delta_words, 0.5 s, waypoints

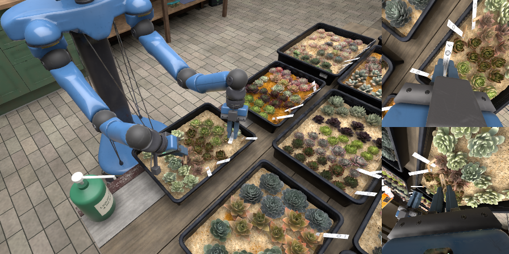R -54 701 507, 54 78 30, -84 53 12, 10. L 143 710 594, -3 92 -38, -95 10 31, 14. Camera 839, -2 74 67, 100 3 0

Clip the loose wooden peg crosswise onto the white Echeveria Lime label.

R right 40 away 60 tipnear 2 ccw 14 tipright 17 close 1 L left 4 up 2 away 4 cw 20 tipleft 1 close 2
